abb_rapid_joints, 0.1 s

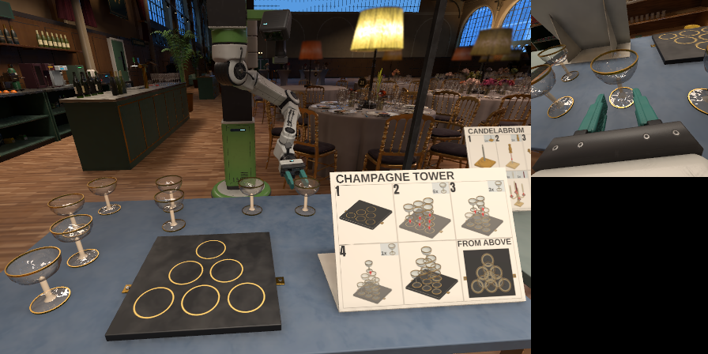R joints -132 70 132 131 27 -22 100, 622 253 77, 93 17 -34, 18 -98 0, 46. Torso joints 413. Base. Camera 1528 78 487, -92 5 -38, 6 100 -1
MoveAbsJ [-132.0,69.6,132.0,130.5,26.9,-22.1,100.4], vmax, fine, tool0;
g_MoveTo 46.3;
Set_torso [413.4];
Set_base [0.0,0.0,0.0];

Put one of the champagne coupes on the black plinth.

MoveAbsJ [-131.7,68.5,132.4,129.1,27.7,-21.8,100.4], vmax, fine, tool0;
Set_base [0.1,-0.1,0.0];
